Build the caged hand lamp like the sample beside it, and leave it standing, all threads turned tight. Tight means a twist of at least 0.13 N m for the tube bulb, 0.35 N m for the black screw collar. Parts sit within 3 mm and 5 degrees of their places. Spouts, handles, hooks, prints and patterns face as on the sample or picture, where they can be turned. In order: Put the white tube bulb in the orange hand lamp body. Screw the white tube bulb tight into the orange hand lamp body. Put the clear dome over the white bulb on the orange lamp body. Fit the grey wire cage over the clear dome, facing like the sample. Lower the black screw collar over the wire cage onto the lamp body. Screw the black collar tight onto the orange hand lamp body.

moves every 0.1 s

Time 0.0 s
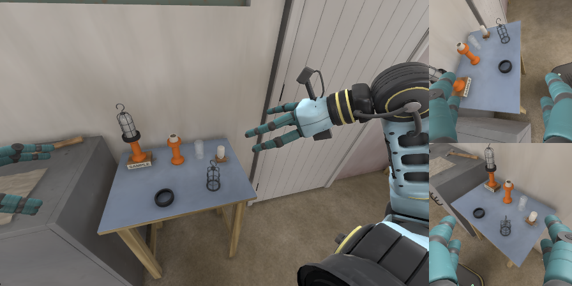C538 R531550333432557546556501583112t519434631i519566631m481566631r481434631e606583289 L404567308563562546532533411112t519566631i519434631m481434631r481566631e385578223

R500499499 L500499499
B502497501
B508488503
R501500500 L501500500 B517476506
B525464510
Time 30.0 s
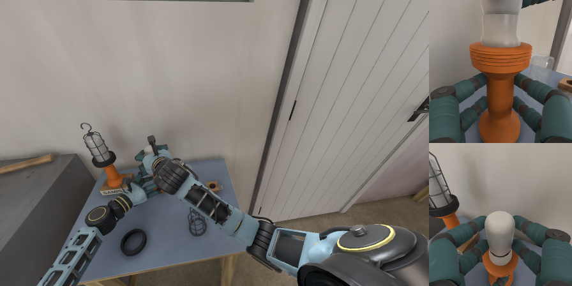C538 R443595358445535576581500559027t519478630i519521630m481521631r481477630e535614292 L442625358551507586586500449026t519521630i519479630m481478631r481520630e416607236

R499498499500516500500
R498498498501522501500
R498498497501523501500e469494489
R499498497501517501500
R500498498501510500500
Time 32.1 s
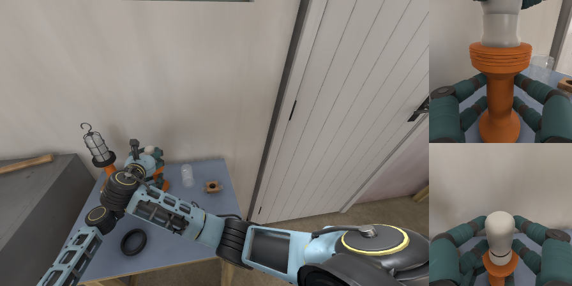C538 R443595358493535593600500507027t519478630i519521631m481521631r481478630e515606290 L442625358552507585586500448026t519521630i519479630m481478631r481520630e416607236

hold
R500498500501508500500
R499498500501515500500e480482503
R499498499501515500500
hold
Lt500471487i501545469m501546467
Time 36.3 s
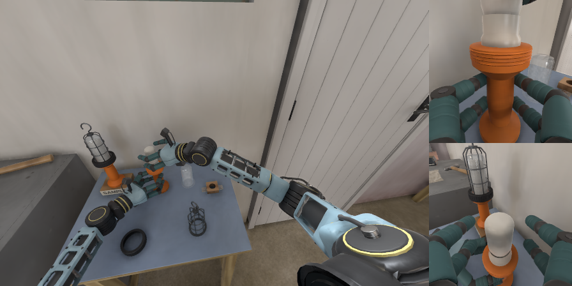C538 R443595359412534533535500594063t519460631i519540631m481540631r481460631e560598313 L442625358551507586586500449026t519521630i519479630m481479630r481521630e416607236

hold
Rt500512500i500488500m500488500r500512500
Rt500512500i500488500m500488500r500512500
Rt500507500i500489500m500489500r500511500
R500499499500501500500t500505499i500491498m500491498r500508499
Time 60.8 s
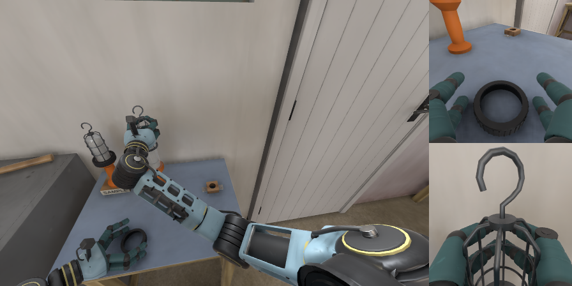C538 R440570371483499599599499517000t518495629i519507629m481506629r481494629e514604292 L436635305562534571576500435094t519555631i519445631m481446632r481554631e392594193

R501539499
R501550501t500507497r500509496
R501554502i500488495m500490495r500511495
R501541500
R502538499
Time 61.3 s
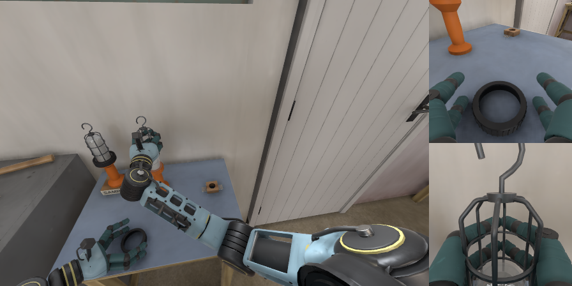C537 R440586371483502598598499517000t518495629i519507629m481506628r481494628e516608290 L436635306562534571576500435094t519555631i519445631m481446632r481554631e391595195

R501536502e510506500
R501521502
hold
R501515503
hold
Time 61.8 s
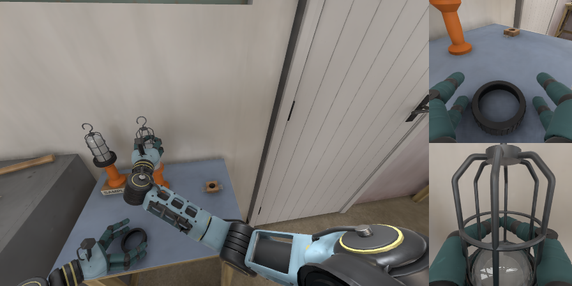C537 R440589371482504598598499518000t518495629i519507629m481506628r481494628e517609290 L436635306562534571576500435094t519555631i519445631m481446632r481554631e391595195

hold
R502510502505501500500
R502506502506501500500
R502503501507501500500
R502499501507501501500
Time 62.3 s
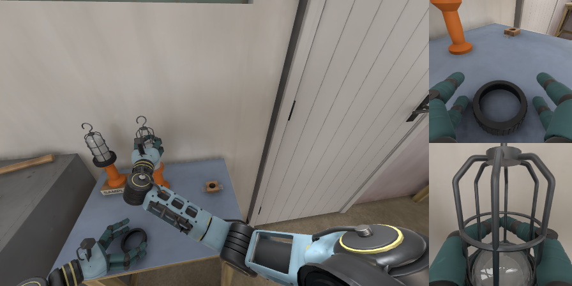C537 R440589371482503598598499518000t518495629i519507629m481506628r481494628e518609289 L436635306562534571576500435094t519555631i519445631m481446632r481554631e392595194

R502496500507501501500
R502494499
R502494499
hold
R502496499503500500500t500505498i500492496m500492497r500508497 L502499499
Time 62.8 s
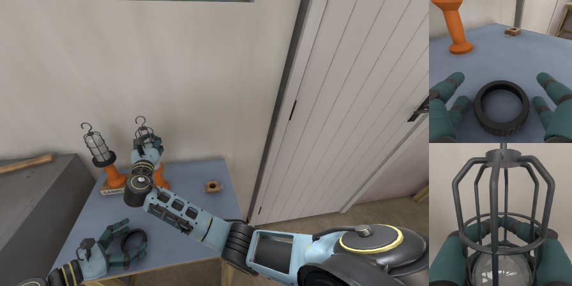C538 R441587370483498599599499517000t518495629i519507629m481506628r481494628e519609289 L436635305562534571576499435094t519555631i519445631m481446632r481554631e392594193

hold
R502499499502500500500
hold
hold
hold
R501500500501500501500
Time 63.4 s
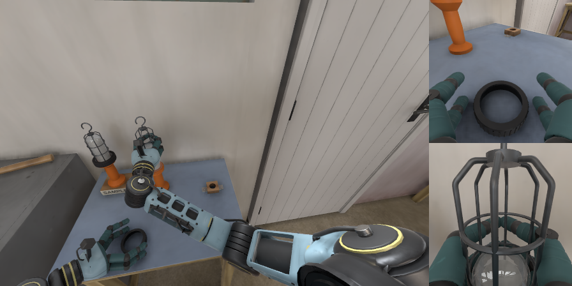C538 R441587369483496598599498517000t518495629i519507629m481506629r481494629e519609289 L436635305562534571576500435094t519555631i519445631m481446632r481554631e392594193

R501501500
R501503500
R501505500
R501506499
R501506499
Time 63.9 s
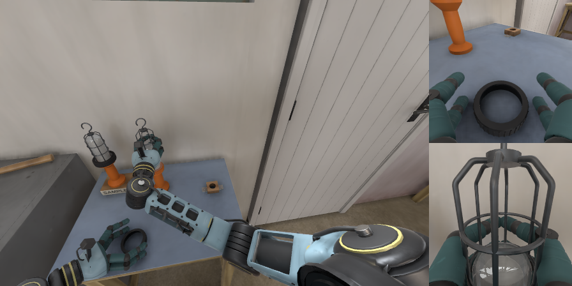C538 R441588370483495598599499517000t518495629i519507629m481506629r481494629e520609289 L436635305562534571576500435094t519555631i519445631m481446632r481554631e392594193

hold
hold
R502501500
hold
hold
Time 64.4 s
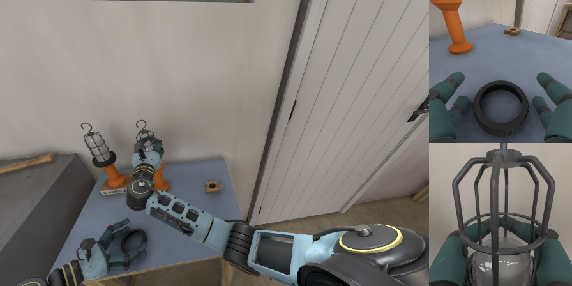C538 R441590370483495598599499517000t518495629i519507629m481506629r481494629e520609289 L436635305562534571576500435094t519555631i519445631m481446632r481554631e392594193

hold
R501503499
R501506499
R501509499
R502509500
R502506500i500493497r500509496
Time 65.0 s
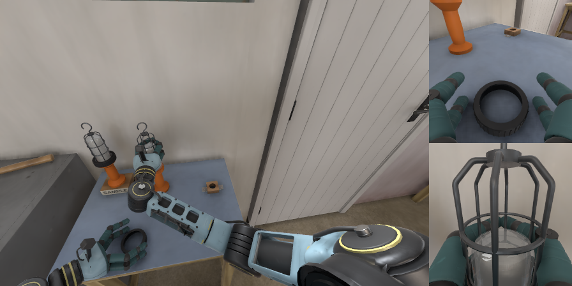C538 R440592370483495598599499517000t518495629i519507629m481506629r481494629e520610288 L436635305562534571576500435094t519555631i519445631m481446632r481554631e392594193

hold
R501501499
hold
hold
hold
R501506500i500492497m500491496
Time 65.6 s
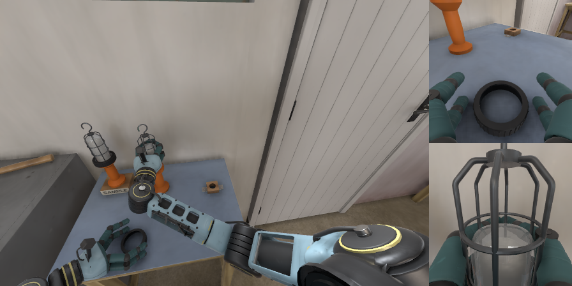C538 R440593369483495598599499517000t518495629i519507629m481506629r481494629e520610288 L436635305562534571576500435094t519555631i519445631m481446632r481554631e392594193

R501513500t500506497i500490496m500489494r500511494
R502518500
R502518499m500489495r500511495
R502516499
R501513499
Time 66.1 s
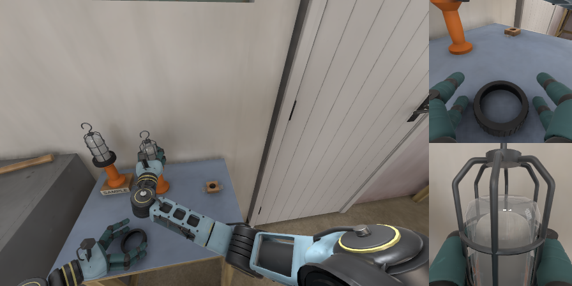C538 R440600369483495598599499517000t518495629i519507629m481505628r481494628e521611288 L436635305562534571576500435094t519555631i519445631m481446632r481554631e392594193

hold
R501504500
hold
hold
hold
Rt500503499i500495498m500495498r500506498 Lt500488500i500512500m500511500r500489500
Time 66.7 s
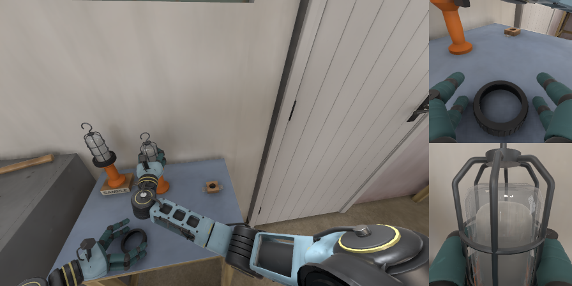C538 R440602370483496598599499517000t518495629i519507629m481505628r481494629e521611288 L436635305562534571576500435093t519555631i519445631m481446632r481554631e392594193

R502499499t500501500i500501500m500500499r500501500
R502498499t500498500i500502500m500502500r500498500 Lt500488500i500512500r500489500
R502497497t500496500i500504500m500504500r500496500 Lt500495500i500505500m500509500r500491500
R502496495t500487501i500511501m500511501r500488501 Lt500495500i500505500m500504500r500496500
R503495492t500471501i500527501m500528502r500472501 Lt500499500i500502500m500501500r500499500
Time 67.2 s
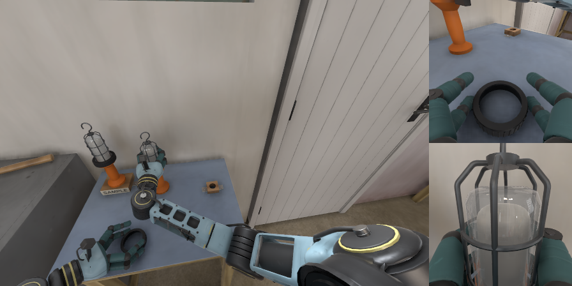C538 R441601369483496598599499517006t518490629i519512629m481510629r481489629e521611287 L436635305562534571576500435068t519541631i519457631m481457632r481544631e392594193

R504494488t500460500i500542500m500545500r500456499 Lt500495500i500508500m500507500r500493500
R504493485t500470500i500531500m500534500r500467500 Lt500491499i500515499m500516499r500484499
R504493483t500485500i500517500m500519500r500482500 Lt500485498i500523497m500525497r500475497
R505494480m500504500r500496500 L501498500m500523497r500476497
R506492470r500501501 L501493500t500506501i500491501m500504500r500495500
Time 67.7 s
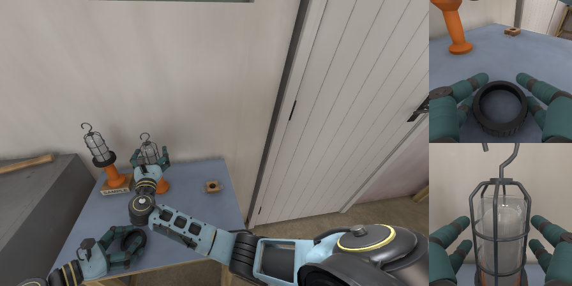C538 R442599362483496598598499517078t518453631i519547631m481548631r481452630e523613284 L436635305562534571576499435032t519527629i519479629m481458631r481542631e392594193

R508490461500498500500e512511485 L501485500500499501500i500484502m500505500
R511486459496493499500e520513484 L501469500500498500500m500506499r500494499e487480499
R515482464492487498500 L501454502500496500500i500492500r500493499
R519478474489483496500 L501441506500494500500m500508499r500492499
R521475482488480495500 L501433510501493500500m500509500r500491500
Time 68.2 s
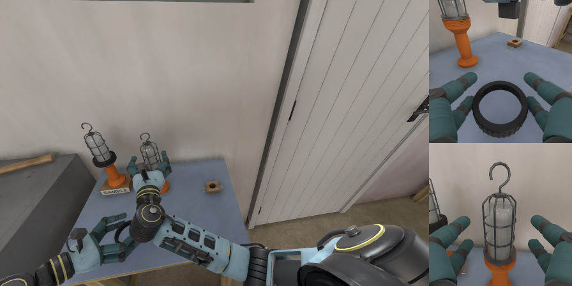C538 R446594349472503596596498528078t518453631i519547631m481547631r481453631e531618279 L436623306559534573578500437060t519538631i519462631m481457631r481543631e387586193

R523473490488479494500 L500430515501492500500m500510500r500490500
R524473495488479494500 L500429518501492499500m500511500r500489500
R524476500489479493500e525497524 L499429523501491499500
R525479503490478493500 L500430526501490499500m500512500r500488500
R524483506491477493500 L501431529501489499500m500513500r500487500
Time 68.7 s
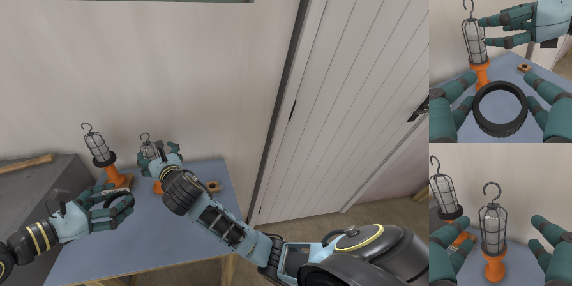C538 R455584348445523580582497557078t518453631i519547631m481547631r481453631e542619284 L435592315549534580585500448061t519538631i519462631m481457631r481543631e381574198

R524487508492476493500 L502433532500489499500r500486500
R523494510493476494500 L502435535500487499500m500514499r500485499
R522499512495476495500 L503437538501486499500m500515499e504496552
R520507513496475497500 L506440543501484499500m500516499r500484499e507495558
R518512513497475498500 L509445547501482499500
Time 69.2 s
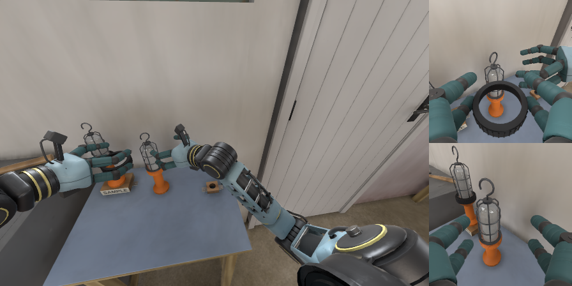C538 R463583352424534555558496582078t518453631i519547631m481547631r481453631e556614295 L435567330534533588593499464061t519538631i519462631m481458631r481542631e381572215

R516520513498474501500 L514454553501480500500m500517499r500483499
R513526513499475503500 L518466558500478500500m500518498r500482498
R510532512500475506500 L520483559500478500500m500519498
R507536512501476509500 L520498555500479501500r500481498
R503540510501478512500 L516507543500484501500m500520498r500480498
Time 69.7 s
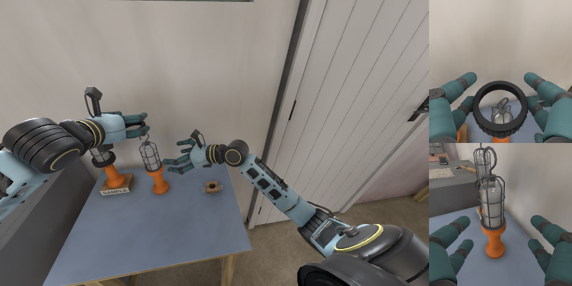C538 R466595356408530525526499597078t518453631i519547631m481547631r481453631e571609297 L441557353508534594600500491061t519538631i519462631m481458631r481542631e393570243

R500542509501480514500 L511510529500489501500m500521498e525499529
R497542506501482515500 L506508515r500479498
R494539504501485515500 L502505506500497500500m500522497r500478497
R493530501501489513500 Lm500523497
R494520499501492510500 Lr500477497
